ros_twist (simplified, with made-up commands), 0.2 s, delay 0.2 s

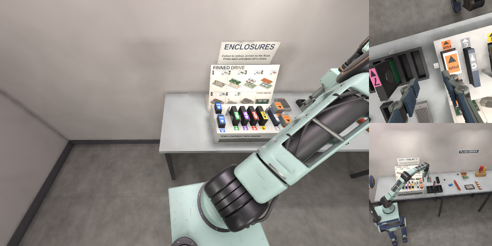R 343 -549 232, 0 -1 -100, 14 99 -1, 49. Base. Head -9 53. Camera -6 124 688, 60 -9 -79, -15 -99 0

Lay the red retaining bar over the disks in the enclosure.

twist: {linear: {x: 0.000, y: 0.000, z: 0.000}, angular: {x: 0.00, y: 0.00, z: 0.00}}
gripper: {position: 0.049}
cmd_vel: {linear: {x: -0.017, y: -0.127}, angular: {z: 0.01}}
head: {pan: 0.00, tilt: 0.00}
